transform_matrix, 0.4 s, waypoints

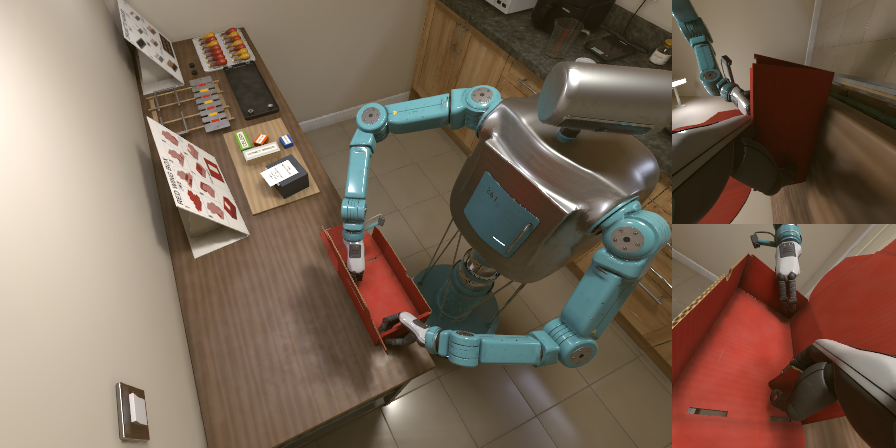R 507 -115 895, 1 1 -100, 51 86 1, 3, tips 17 39 121, 20 56 123, 5 56 123. L 535 102 914, 66 -16 -73, 12 99 -10, 4, tips 15 -39 122, 21 -57 124, 4 -58 125. Base. Camera 790 285 1897, -26 -49 -83, -88 48 -1
right matrix: -0.861 0.508 0.008 0.507 0.508 0.861 0.012 -0.115 -0.001 0.014 -1.000 0.895; gripper: 0.003; thumb: 0.017 0.039 0.121; index: 0.020 0.056 0.123; middle: 0.005 0.056 0.123
left matrix: -0.738 0.120 0.664 0.535 0.020 0.987 -0.157 0.102 -0.674 -0.103 -0.732 0.914; gripper: 0.004; thumb: 0.015 -0.039 0.122; index: 0.021 -0.057 0.124; middle: 0.004 -0.058 0.125
base: 0.000 0.000 0.000

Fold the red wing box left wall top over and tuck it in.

right matrix: -0.863 0.506 -0.005 0.504 0.506 0.863 -0.001 -0.117 0.004 -0.003 -1.000 0.880; gripper: 0.020; thumb: 0.015 0.028 0.124; index: 0.021 0.066 0.126; middle: 0.005 0.061 0.125
left matrix: -0.720 0.128 0.682 0.537 0.030 0.988 -0.153 0.103 -0.694 -0.089 -0.715 0.890; gripper: 0.000; thumb: 0.017 -0.046 0.120; index: 0.020 -0.053 0.122; middle: 0.004 -0.054 0.123
